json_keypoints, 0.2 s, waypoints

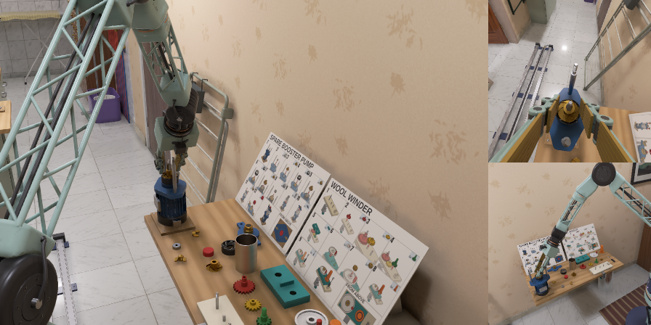R 956 183 225, 44 40 -80, 67 -74 1, 46. Base. Camera -425 -557 913, 87 29 -40, 32 -95 0
{"arm": {"points": [902.8, 134.8, 321.6, 933.8, 207.2, 225.1, 978.5, 158.0, 225.4]}, "base": [0.0, 0.0, 0.000]}

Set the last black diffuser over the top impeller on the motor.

{"arm": {"points": [885.7, 118.1, 328.6, 916.6, 190.4, 232.1, 961.3, 141.3, 232.5]}}
